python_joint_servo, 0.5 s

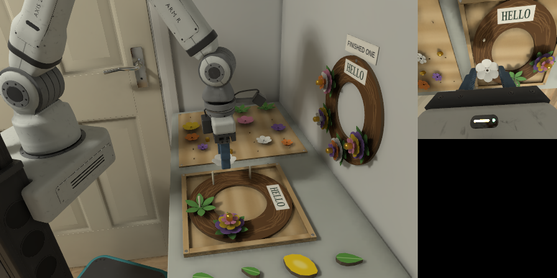R joints 81 30 118 0 32 -17, 129 -454 83, 1 0 -100, -90 -43 0, 52. Torso joints 526. Base. Camera -473 -663 499, 81 33 -50, 33 -94 -8
arm.servo_j([1.422, 0.517, 2.067, 0.009, 0.554, -0.299])
arm.gripper.move(0.052)
torso.move(0.526)
base.move(0.000, 0.000, 0.000)

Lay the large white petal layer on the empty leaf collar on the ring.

arm.servo_j([1.590, 0.490, 2.122, -0.006, 0.523, -0.449])
arm.gripper.move(0.051)
